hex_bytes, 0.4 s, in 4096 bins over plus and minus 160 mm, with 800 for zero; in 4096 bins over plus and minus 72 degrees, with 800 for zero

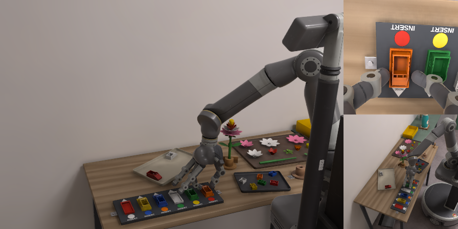R 133 798 1308, -5 100 -2, -93 -5 -35, 33, tips 0 -29 176, 30 119 162, 0 27 178, -30 119 162. Camera 845, 0 36 93, 100 0 0

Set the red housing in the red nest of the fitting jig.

7008D967580180879FC898008008008008187EF80080080080080C7F5
